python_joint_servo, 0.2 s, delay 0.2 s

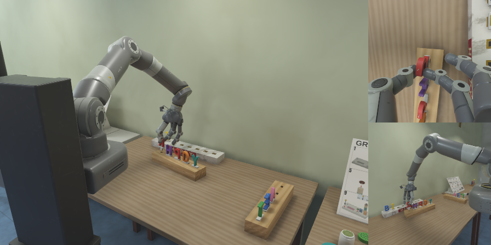R joints -16 61 -30 76 -110 -80 -166, 686 60 125, -13 31 -94, 92 -32 -23, 6, tips 0 -33 176, 30 39 178, 0 -4 169, -30 38 178. Torso joints 853. Camera -528 -602 680, 86 39 -32, 41 -91 -2
arm.servo_j([-0.273, 1.056, -0.520, 1.318, -1.911, -1.389, -2.892])
arm.gripper.move(0.006)
arm.move_thumb(0.000, -0.033, 0.176)
arm.move_index(0.030, 0.039, 0.178)
arm.move_middle(0.000, -0.004, 0.169)
arm.move_ring(-0.030, 0.038, 0.178)
torso.move(0.853)

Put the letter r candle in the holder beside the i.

arm.servo_j([-0.302, 1.004, -0.573, 1.391, -1.817, -1.298, -2.615])
arm.gripper.move(0.000)
arm.move_thumb(0.000, -0.026, 0.174)
arm.move_middle(0.000, -0.016, 0.161)
arm.move_ring(-0.030, 0.039, 0.178)
torso.move(0.852)
